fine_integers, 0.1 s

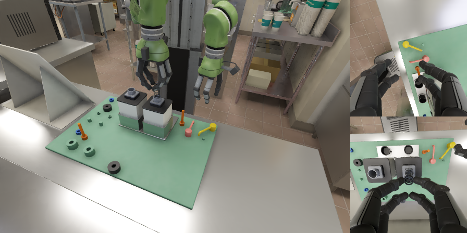R 480 48 1055, 0 0 -100, 13 99 0, 16, tips 18 -15 147, 18 17 147, -18 8 144, -18 -8 144. L 390 222 994, 0 0 -100, 93 -38 0, 59, tips 18 29 147, 18 -46 152, -18 -30 147, -18 30 146. Base. Camera 965 235 1353, -75 -17 -64, -25 97 4
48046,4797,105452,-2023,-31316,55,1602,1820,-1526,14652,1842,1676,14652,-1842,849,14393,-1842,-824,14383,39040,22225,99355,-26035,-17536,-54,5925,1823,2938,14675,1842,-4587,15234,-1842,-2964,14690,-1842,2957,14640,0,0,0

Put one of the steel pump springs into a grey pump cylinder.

48021,4841,103484,-2022,-31322,52,128,1822,-982,14473,1842,976,14452,-1842,1049,14494,-1842,-1024,14483,39041,22242,99348,-26028,-17531,-55,5892,1822,2977,14619,1842,-4552,15236,-1842,-2936,14685,-1842,2907,14684,2,-14,-3
